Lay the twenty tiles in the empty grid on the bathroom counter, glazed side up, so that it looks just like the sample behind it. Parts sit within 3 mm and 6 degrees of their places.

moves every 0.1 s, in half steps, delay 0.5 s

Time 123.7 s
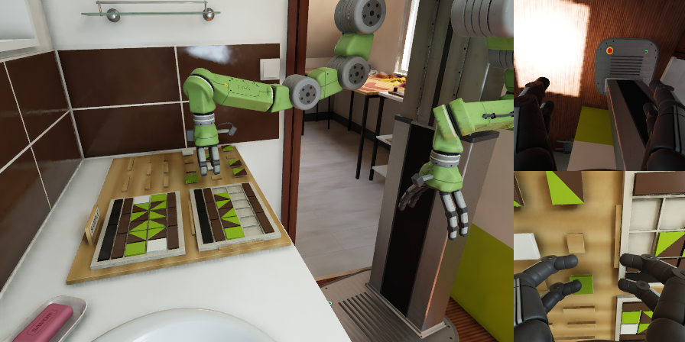C524 R461602478501600498525498403048t518468630i518532630m482532631r482468630e533549503 L609615424500600500458500591126t518574647i518426647m482426647r482574647e678548459

R451498605
R451498605503500503500
R451504605
R455512601
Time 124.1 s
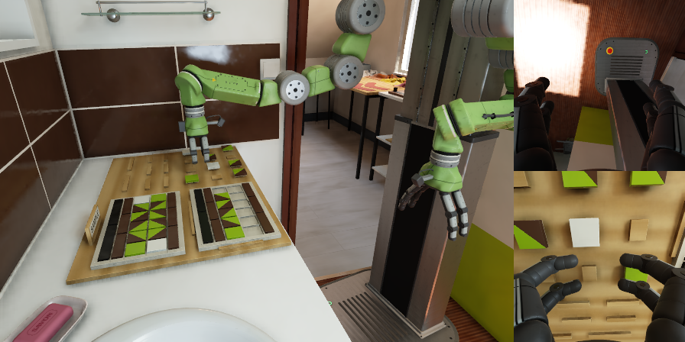C524 R452602497501600499525499403048t518468630i518532630m482532631r482468630e528547509 L609615424500600500458500591126t518574647i518426647m482426647r482574647e678548459

R463526582
R475534557
R489526528
hold
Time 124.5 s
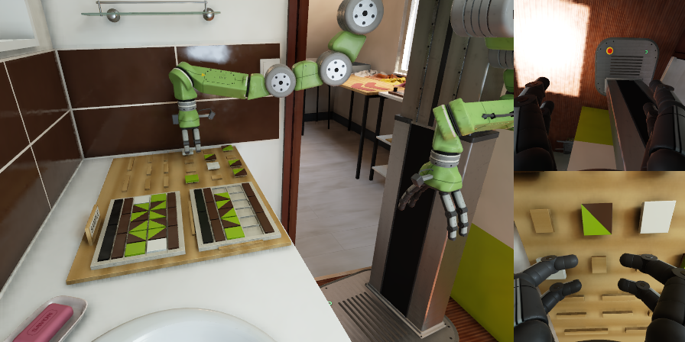C524 R440603523500600500525499403048t518468630i518532630m482532631r482468630e517542521 L609615424500600500458500591126t518574647i518426647m482426647r482574647e678548459

hold
hold
hold
hold
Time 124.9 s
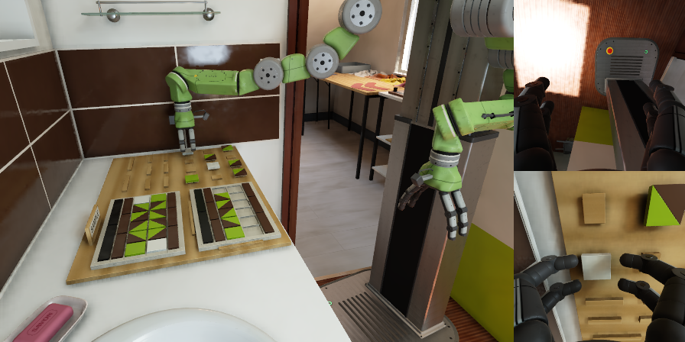C524 R434609536500600500525500403048t518468630i518532630m482532631r482468630e510538527 L609614425500600500458500591126t518574647i518426647m482426647r482574647e678548459

R501498498
R501498496
hold
hold
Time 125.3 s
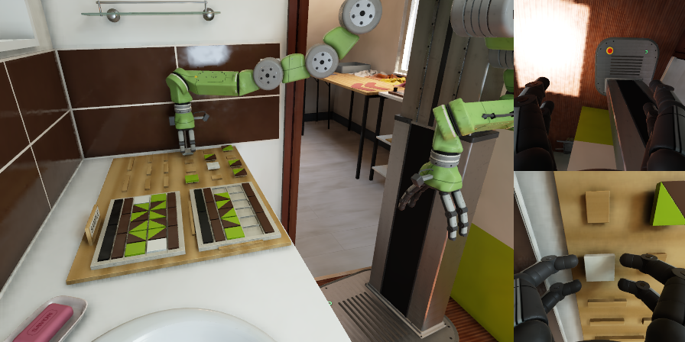C524 R434609536500600500525500403048t518468630i518532630m482532631r482468630e511539527 L609615424500600500458500591126t518574647i518426647m482426647r482574647e678548459

hold
R503504499t500505500i500495500m500494500r500505500
R502510501t500511500i500489500m500489500r500511500
Rt500501500i500498500m500497499r500502500
R502500501t500503499i500494498m500494498r500506498
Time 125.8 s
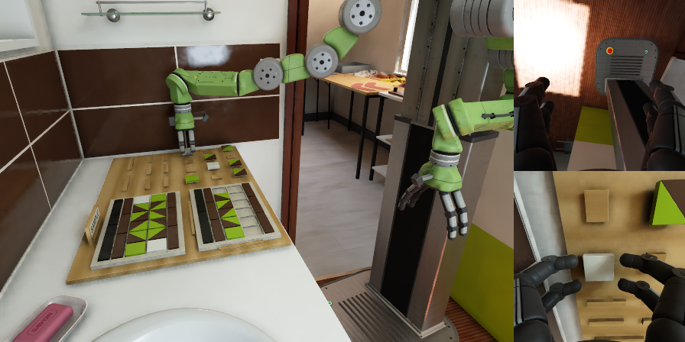C524 R434609535500600500525500403048t518468630i518532630m482532631r482468630e511539527 L609615424500600500458500591126t518574647i518426647m482426647r482574647e678548459

Rr500504498
Rt500504499i500495499m500495499r500505499
Rm500496499
Ri500495499m500495499r500505499
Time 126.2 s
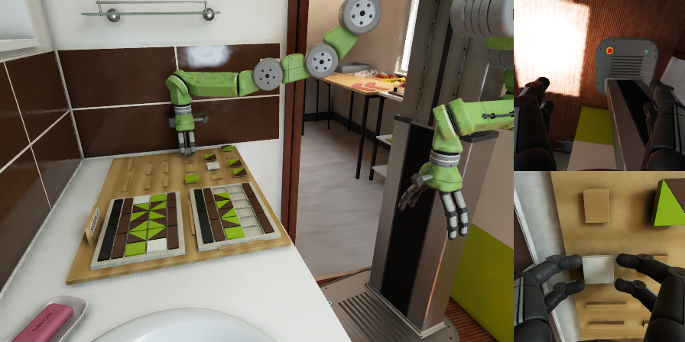C524 R434610535500600500525500403035t518475631i518526630m482525631r482474630e511539527 L609615424500600500458500591126t518574647i518426647m482426647r482574647e678548459

Rt500503499m500494498r500506498
R503498499i500494498
R503488499
R504474495
R513464477t500504498
R525464454r500507498e525504480 Le500502500
R539470425498500499500
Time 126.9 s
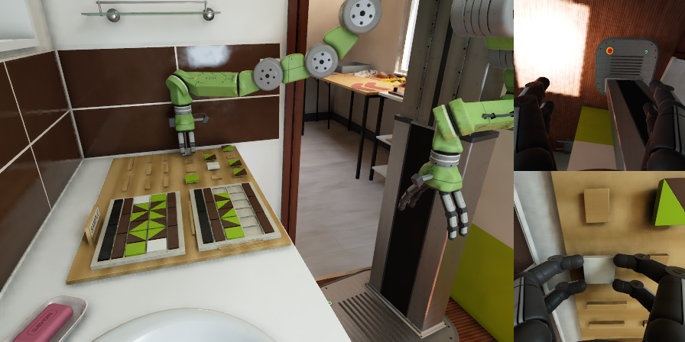C524 R434610535500600500525500403034t518475630i518524630m482524630r482475630e511539527 L609615424500600500458500591126t518574647i518426647m482426647r482574647e678548459

R551478404497500501500
R556490393497500501500
R556496391
R556498391496500499500
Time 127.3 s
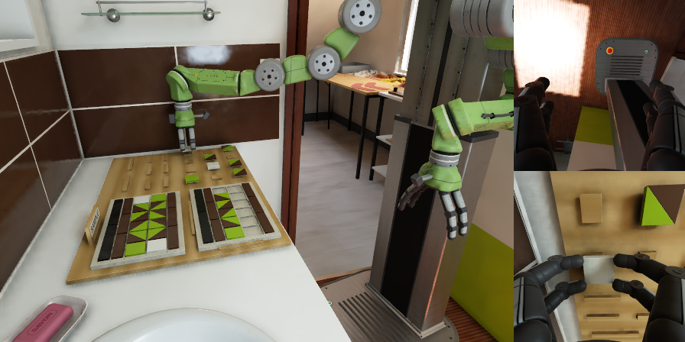C524 R436605531499600500525500403034t518475630i518524630m482524630r482475630e514540524 L609615424500600500458500591126t518574647i518426647m482426647r482574647e678548459

R556500393496500500500
R556500393
R556500393497498501500
R554498392496498500500
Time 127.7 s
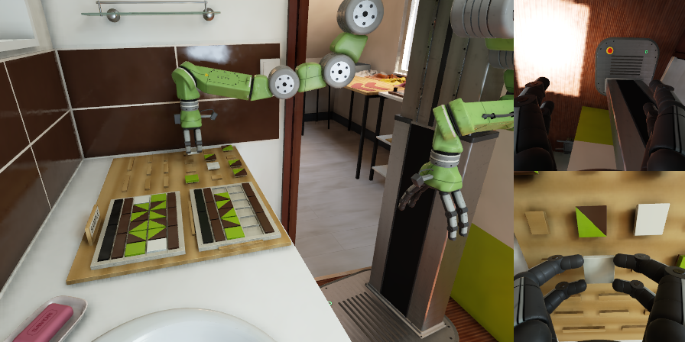C524 R447602510498600499525499403034t518475630i518524630m482524630r482475630e524546515 L609615424500600500458500591126t518574647i518426647m482426647r482574647e678548459

R554500392496500500500
R553504394
R554512399497500501500
R543520418
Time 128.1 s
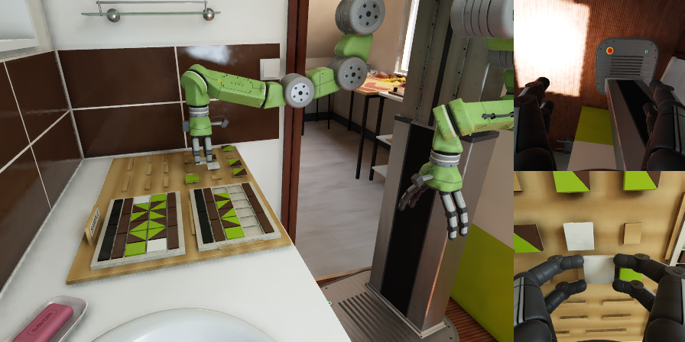C524 R457602490497600497525498403034t518475630i518524630m482524630r482475630e532550509 L609615424500600500458500591126t518574647i518426647m482426647r482574647e678548459

R531526444
R516518472496500499500
R506506491
R500500500
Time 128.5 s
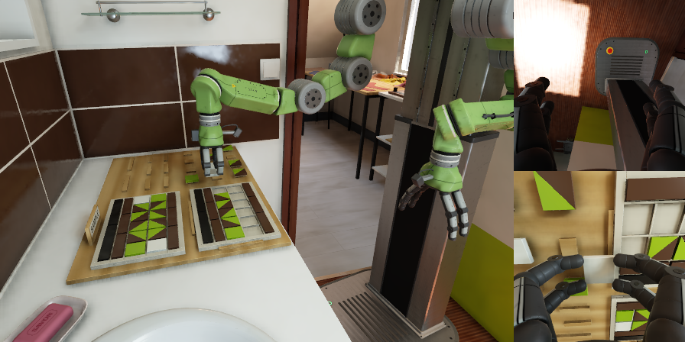C524 R468603467497600496525497403034t518475630i518524630m482524630r482475630e538553502 L609615424500600500458500591126t518574647i518426647m482426647r482574647e678548459

hold
hold
R501504503
R503512503e504500501
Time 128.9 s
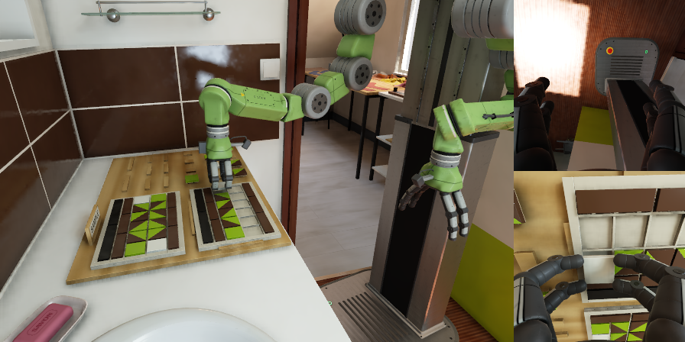C524 R473607456497600494525495403034t518475630i518524630m482524630r482475630e541556498 L609615424500600500458500591126t518574647i518426647m482426647r482574647e678548459

R505512504e504500501
R502508505502500501500e504500501
R501506503508500497500e493494491
R501504498513500494500
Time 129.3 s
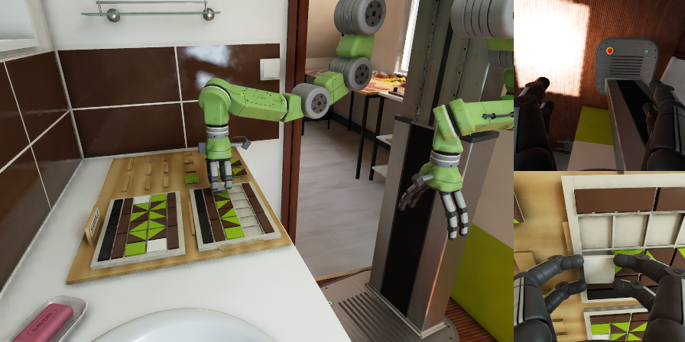C524 R473607456497600494525495403034t518475630i518524630m482524630r482475630e541556498 L609615424500600500458500591126t518574647i518426647m482426647r482574647e678548459

R501502498510500496500
hold
hold
hold
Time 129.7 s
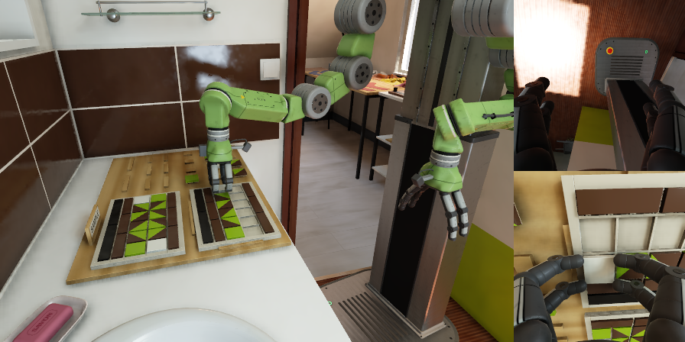C524 R473610457498600496525497403034t518475630i518524630m482524630r482475630e541555498 L609615424500600500458500591126t518574647i518426647m482426647r482574647e678548459

hold
hold
R501498503
hold
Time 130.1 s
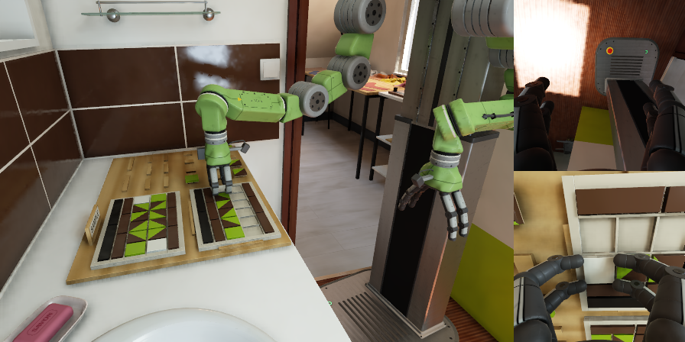C524 R473610457500600501525501403034t518475630i518524630m482524630r482475630e539554496 L609615424500600500458500591126t518574647i518426647m482426647r482574647e678548459

hold
Rt500502499i500495498m500495498r500505498
Rt500501499i500498499m500498499r500502499
Rt500499500i500501500m500501500r500499500
Rt500498500i500502500m500502500
Rt500497500i500503500m500503500r500497500
Rt500494500i500506500m500506500r500494500
R500490500i500506500m500506500r500494500
R499480504
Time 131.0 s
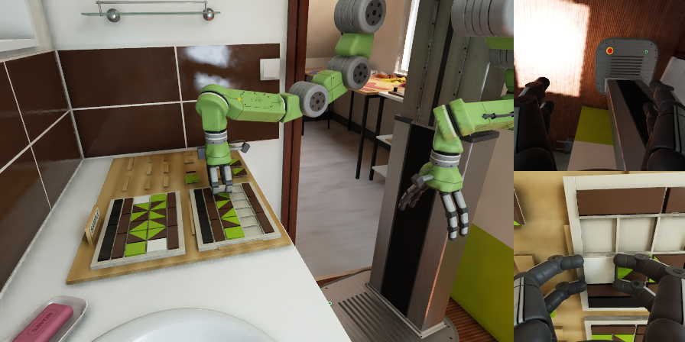C524 R473610457500600501525501403034t518475630i518524630m482524630r482475630e539554496 L609615424500600500458500591126t518574647i518426647m482426647r482574647e678548459

R496470522
R492468546
R483472575
R477480596
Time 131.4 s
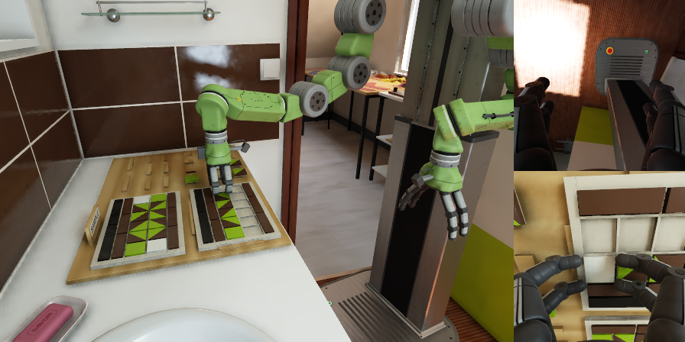C524 R473610457500600501525501403042t518470630i518529630m482529630r482472630e539554496 L609615424500600500458500591126t518574647i518426647m482426647r482574647e678548459

R475488606
R476496609
R477506607500500500500
R476516602
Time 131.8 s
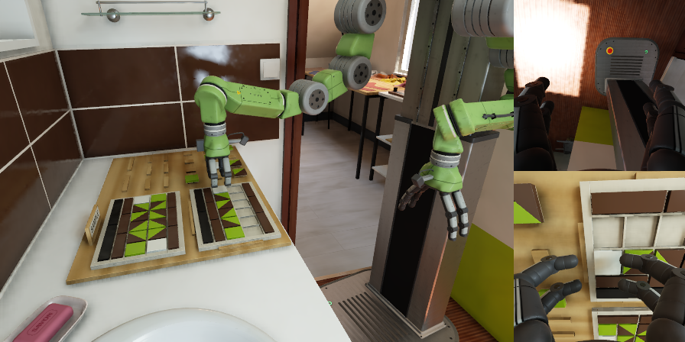C524 R471604464500600500525501403048t518468630i518532630m482532630r482469630e539552500 L609615424500600500458500591126t518574647i518426647m482426647r482574647e678548459

R480528582e495502528 Le500502500
R486536557
R495528528
hold
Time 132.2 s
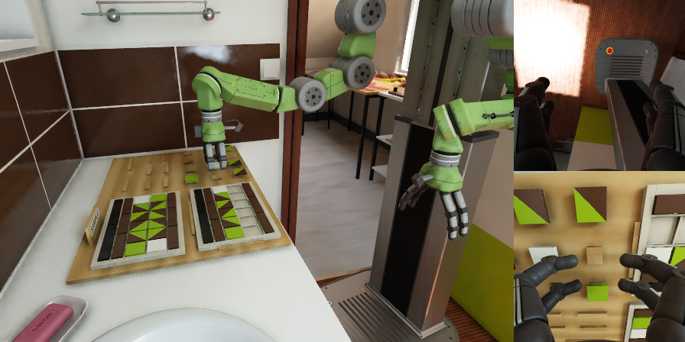C524 R466602486500600500525500403048t518468630i518532630m482532630r482468630e539552508 L609615424500600500458500591126t518574647i518426647m482426647r482574647e678548459

hold
hold
R502498501
Rt500502500i500497500m500497500r500502500
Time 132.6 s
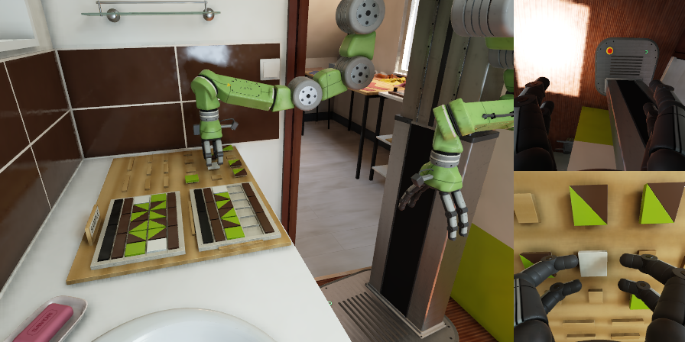C524 R463608501500600500526500403048t518468630i518532630m482532630r482468630e538553513 L609615424500600500458500591126t518574647i518426647m482426647r482574647e678548459

R502506501t500508500i500492500m500492500r500508500
R502510501t500502501i500498500m500498500r500502500
R502508501t500503500i500495499m500495499r500505499
Rt500501500i500499500m500498500r500502500
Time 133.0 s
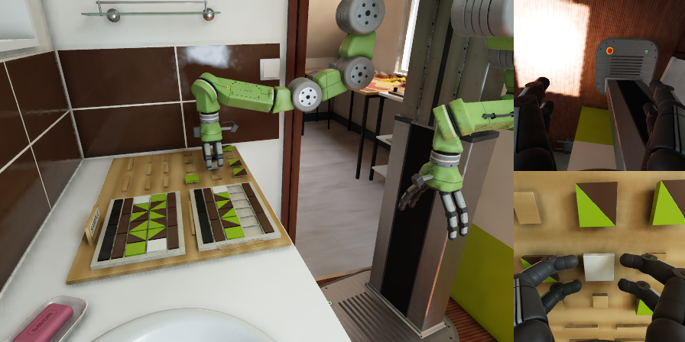C524 R463609501500600500525500403048t518468630i518532630m482532630r482468630e538554513 L609615424500600500458500591126t518574647i518426647m482426647r482574647e678548459

Rt500504500i500496500m500495500r500504500
Rt500504500i500496501m500496501r500504501
Rt500501500m500501500r500499500
Ri500498499m500497499r500502499
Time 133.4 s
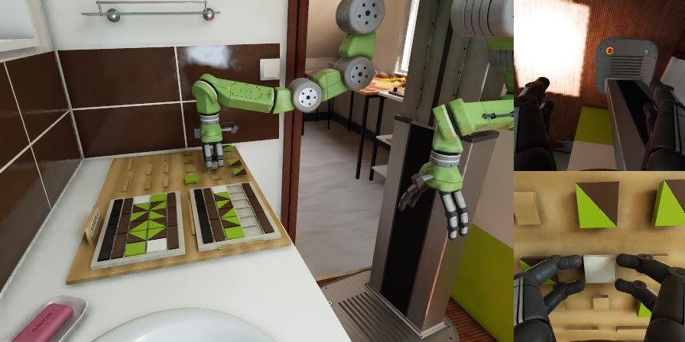C524 R463610502500600500526500403038t518473630i518527630m482527630r482473630e539554513 L609615424500600500458500591126t518574647i518426647m482426647r482574647e678548459

Rt500502499i500496498m500495498r500505498
R500500500
R500488500t500502499
R503476497t500503498i500496498m500495498
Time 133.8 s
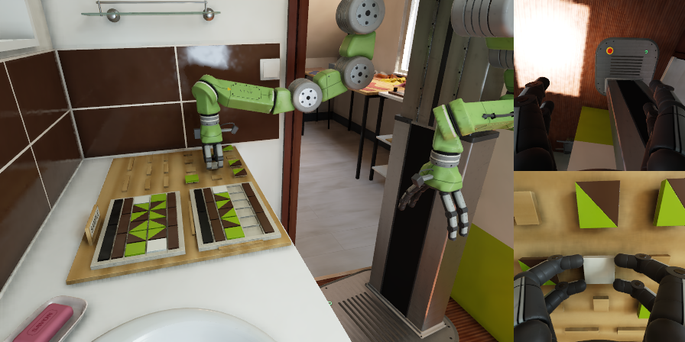C524 R462610502499600500525500403034t518475631i518525630m482525631r482475631e539554513 L609615424500600500458500591126t518574647i518426647m482426647r482574647e678548459

R510466476i500495498m500494498r500506498
R519466452498500499500t500504498i500494497m500493497r500507497
R531472422
R540480400497500501500
R543488386i500494498
